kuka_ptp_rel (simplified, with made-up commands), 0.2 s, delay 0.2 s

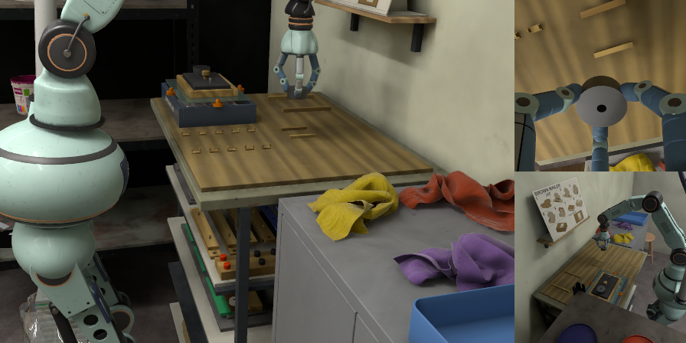R joints 2 28 90 0 57 46, 538 -15 152, 0 0 -100, 67 -74 0, 42, tips 0 -28 146, 26 15 146, -26 15 146. Torso joints 315. Base. Camera -3 -1356 495, 29 88 -37, 95 -30 3

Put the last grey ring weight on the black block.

PTP_REL {A1 -4.78, A2 -2.49, A3 4.14, A4 -0.82, A5 -1.26, A6 7.04}
GRIP(27.8)
